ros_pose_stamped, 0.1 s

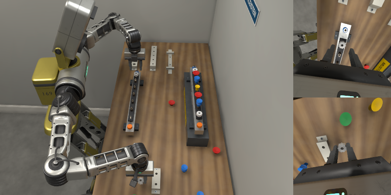R 343 -446 43, 0 0 -100, -100 7 0, 26. L 343 202 132, 0 0 -100, 99 -11 0, 46. Base. Camera 354 -1013 1113, 3 70 -71, 100 -5 -2
right_pose: {position: {x: 0.3426, y: -0.4457, z: 0.0430}, orientation: {x: -0.682, y: 0.731, z: 0.000, w: 0.002}}
right_gripper: {position: 0.0261}
left_pose: {position: {x: 0.3429, y: 0.2021, z: 0.1317}, orientation: {x: 0.747, y: 0.665, z: 0.000, w: 0.000}}
left_gripper: {position: 0.0456}
base: {forward: 0.0000, left: 0.0000, turn_left: 0.000}

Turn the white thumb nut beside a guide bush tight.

right_pose: {position: {x: 0.3387, y: -0.4053, z: 0.0582}, orientation: {x: -0.727, y: 0.686, z: 0.000, w: 0.002}}
right_gripper: {position: 0.0000}
left_pose: {position: {x: 0.3430, y: 0.2022, z: 0.1317}, orientation: {x: 0.747, y: 0.665, z: 0.000, w: 0.000}}
base: {forward: 0.0001, left: 0.0000, turn_left: 0.000}
